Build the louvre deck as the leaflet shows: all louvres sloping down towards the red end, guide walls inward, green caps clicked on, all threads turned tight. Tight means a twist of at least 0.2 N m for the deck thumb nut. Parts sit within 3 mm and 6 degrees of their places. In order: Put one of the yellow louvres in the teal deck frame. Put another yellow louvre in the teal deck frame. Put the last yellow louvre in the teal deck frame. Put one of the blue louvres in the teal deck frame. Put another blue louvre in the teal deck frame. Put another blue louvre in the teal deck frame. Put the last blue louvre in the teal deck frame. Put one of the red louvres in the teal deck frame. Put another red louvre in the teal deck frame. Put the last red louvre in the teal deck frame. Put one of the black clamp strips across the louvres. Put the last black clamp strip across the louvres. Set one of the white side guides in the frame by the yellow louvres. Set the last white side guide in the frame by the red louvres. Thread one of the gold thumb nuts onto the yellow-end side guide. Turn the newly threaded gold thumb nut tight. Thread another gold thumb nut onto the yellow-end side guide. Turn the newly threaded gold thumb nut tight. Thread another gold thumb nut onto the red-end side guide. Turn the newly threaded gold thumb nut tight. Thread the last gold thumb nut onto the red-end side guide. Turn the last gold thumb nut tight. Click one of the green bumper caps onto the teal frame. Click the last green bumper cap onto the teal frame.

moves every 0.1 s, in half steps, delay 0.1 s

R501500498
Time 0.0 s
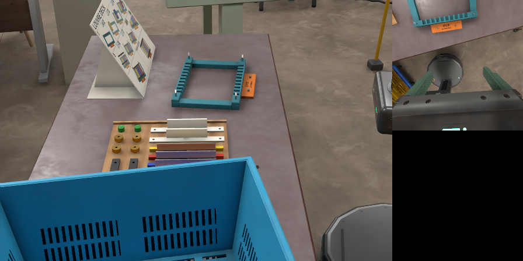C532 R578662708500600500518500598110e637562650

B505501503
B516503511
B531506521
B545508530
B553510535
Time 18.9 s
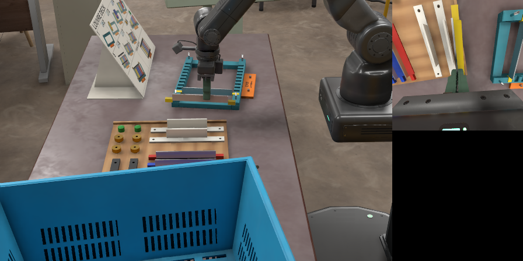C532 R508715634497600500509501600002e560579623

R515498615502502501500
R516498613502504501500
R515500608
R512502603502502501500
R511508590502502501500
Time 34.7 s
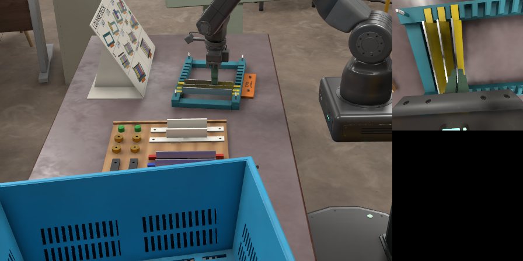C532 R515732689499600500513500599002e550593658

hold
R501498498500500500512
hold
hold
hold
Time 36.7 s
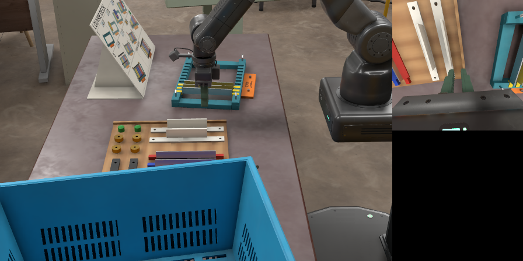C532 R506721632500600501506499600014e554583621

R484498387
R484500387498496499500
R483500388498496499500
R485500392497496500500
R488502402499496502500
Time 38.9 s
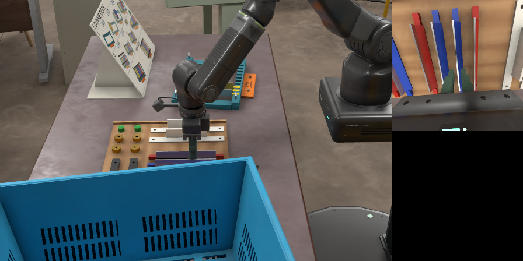C532 R498729579500600500500500600014e552595589

hold
R500510500
R500522500
R500526500
R502520501
R503510502
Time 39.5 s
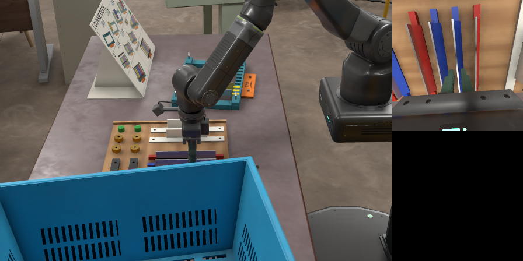C532 R498733579500600500500500600014e550598588

hold
hold
R500500503500500500486
hold
R502498501
hold
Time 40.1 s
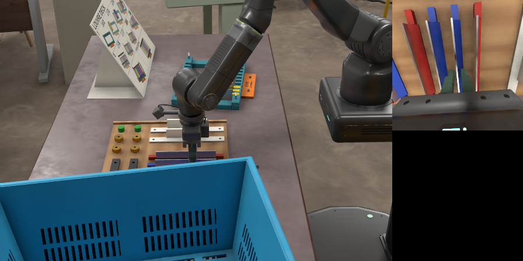C532 R498735579500600500500500600014e549599588

hold
hold
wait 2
R502472501
R502446504
R504426515499502502500
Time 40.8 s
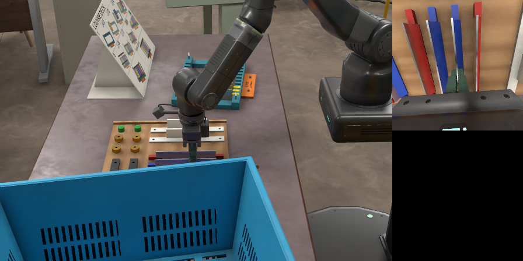C532 R498733579500600500500500600002e550598589

R506422532
R509432559500504500500
R513454584500504500500
R516476601
R518490607499504502500
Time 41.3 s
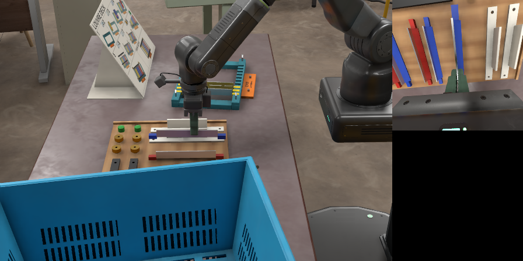C532 R499716590499600500503500600002e558585599

R518498610502504501500
R518498610502504501500
R518498610
R518498610502504501500
R518498610502504501500
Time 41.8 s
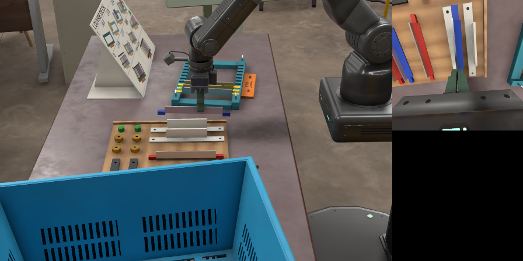C532 R504715619498600499506501600002e559581615

R518498610
R517498609502504501500
R518500610
R520500609502504501500
R518498607
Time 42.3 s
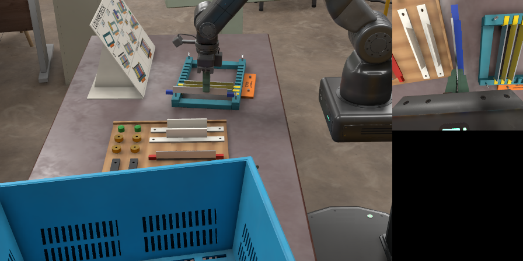C532 R508715648498600500509500600002e559580631

R517498609500504503500
R517498609
R518500605502504501500
R516502596
R514510582
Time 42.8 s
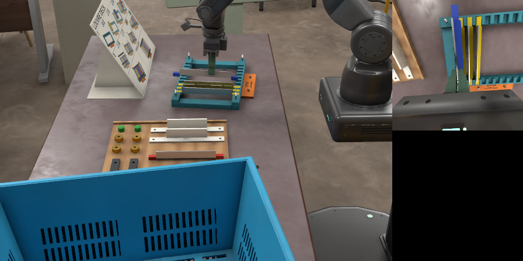C532 R513715677496600500512501599002e560581647

R512516568502502501500
R511526550
R507532535
R504536518
R502534507500500500500
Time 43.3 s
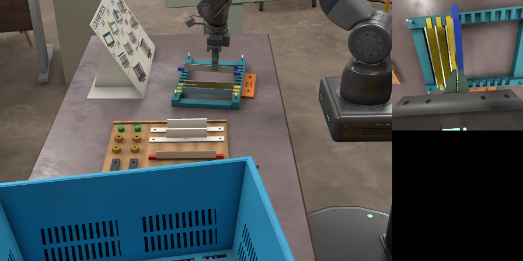C532 R515721694496600500513500599002e557586658

R502522501
hold
hold
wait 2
R502498497
R502498494
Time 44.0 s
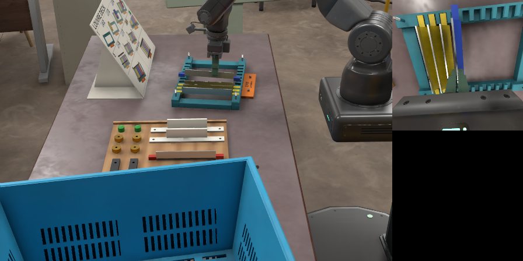C532 R515726695496600500513500599002e554589661

hold
hold
hold
R501508498
R501516498
R501518498
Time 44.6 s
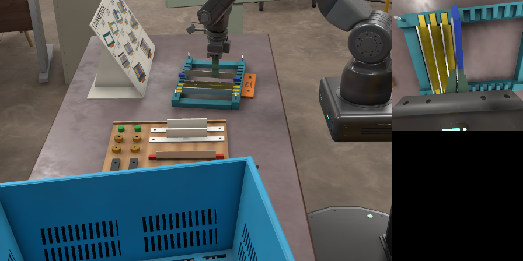C532 R516727695496600500513500599002e554590660

R503512500
R504508498
R504506498
R504510498500500497500
R501512498500500493500
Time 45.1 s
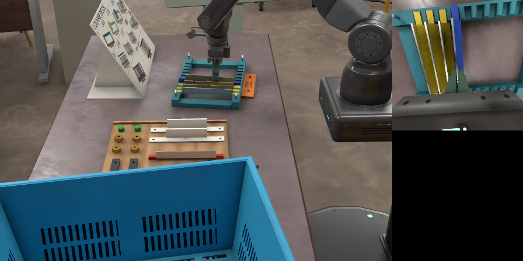C532 R516730695496600500513500599002e552592661

R500508500
R501502498500500497500
hold
hold
R501498498500500500512
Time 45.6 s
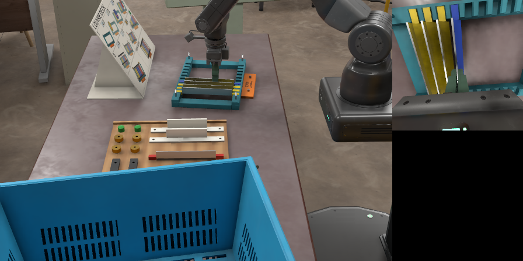C532 R516732695500600500513500599002e550594662

hold
hold
hold
R501494498
R501474496
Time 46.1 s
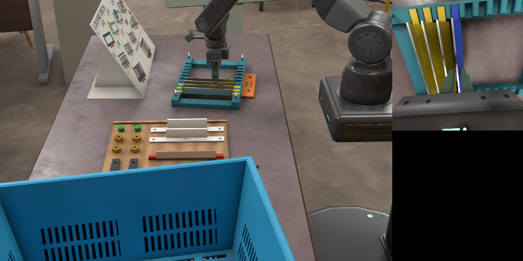C532 R516732695500600500513500599014e550594662

R501450486
R496444458500498500500
R492452427
R488470405500496500500
R487486396
